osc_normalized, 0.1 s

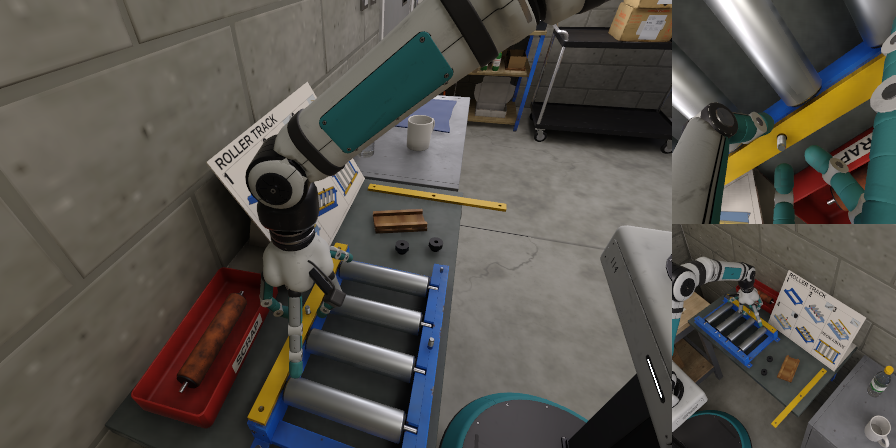R 611 122 73, 0 0 -100, 100 0 0, 40, tips 0 -28 147, 110 -36 131, 17 22 147, -16 23 146, -113 -37 129. Base. Camera 425 426 527, 29 -72 -63, -94 -34 -5

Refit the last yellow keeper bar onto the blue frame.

[-0.005, 0.002, 0.034, 0.000, 0.000, 0.000, 0.49, 0.000, 0.000, 0.000, 0.000, 0.000, 0.000, 0.000, 0.000, 0.000, 0.000, 0.000, 0.000, 0.000, 0.000, 0.000, 0.000, 0.000, 0.000]
